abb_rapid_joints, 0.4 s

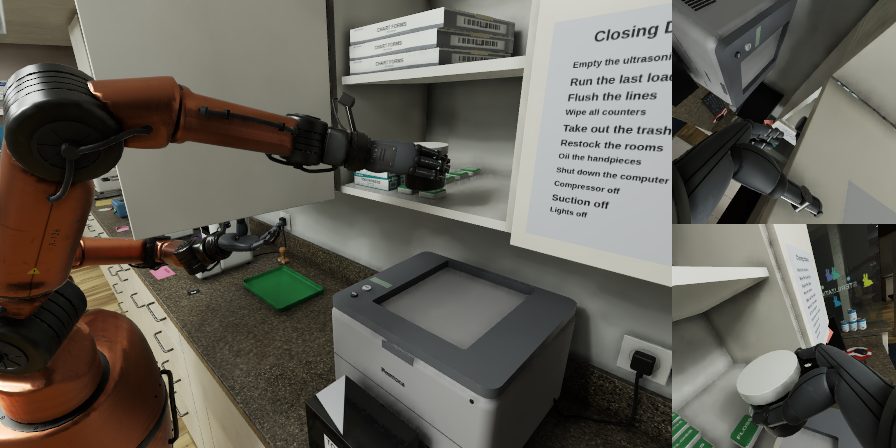R joints 38 14 33 93 67 -35 -8, 612 -423 608, 94 7 -34, 8 -100 1, 65, tips 13 1 105, 18 79 105, 3 79 105, -11 78 102. L joints 38 100 75 127 -38 -33 98, 435 -134 492, 24 -43 87, -49 72 49, 81, tips 13 10 103, 17 -89 104, 3 -90 105, -10 -90 102. Torso joints 362. Camera 92 -804 717, 60 73 -33, 76 -65 -4
T_ROB_R: MoveAbsJ [37.6,14.2,33.2,93.0,67.1,-35.0,-8.5], vmax, fine, tool0;
T_ROB_R: g_MoveTo 65.3;
T_ROB_R: Set_thumb [12.8,0.9,104.9];
T_ROB_R: Set_index [17.8,78.5,105.5];
T_ROB_R: Set_middle [3.2,79.2,105.4];
T_ROB_R: Set_ring [-10.7,78.0,102.1];
T_ROB_L: MoveAbsJ [37.9,100.1,74.8,127.1,-38.1,-33.0,97.7], vmax, fine, tool0;
T_ROB_L: g_MoveTo 80.6;
T_ROB_L: Set_thumb [12.8,10.3,103.3];
T_ROB_L: Set_index [17.5,-89.3,104.0];
T_ROB_L: Set_middle [3.5,-89.5,105.3];
T_ROB_L: Set_ring [-10.3,-90.5,102.5];
Set_torso [362.1];

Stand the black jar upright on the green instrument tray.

T_ROB_R: MoveAbsJ [39.0,7.3,34.6,109.1,54.0,-30.8,8.1], vmax, fine, tool0;
T_ROB_R: g_MoveTo 50.3;
T_ROB_R: Set_thumb [13.8,24.5,103.8];
T_ROB_R: Set_index [17.7,65.0,105.8];
T_ROB_R: Set_middle [3.3,72.5,105.3];
T_ROB_R: Set_ring [-10.6,74.5,102.2];
T_ROB_L: MoveAbsJ [37.9,100.1,74.8,127.2,-38.0,-33.2,97.6], vmax, fine, tool0;
T_ROB_L: Set_thumb [12.7,10.3,103.5];
T_ROB_L: Set_index [17.4,-89.6,104.7];
T_ROB_L: Set_middle [3.6,-89.5,105.6];
T_ROB_L: Set_ring [-10.2,-89.8,102.4];
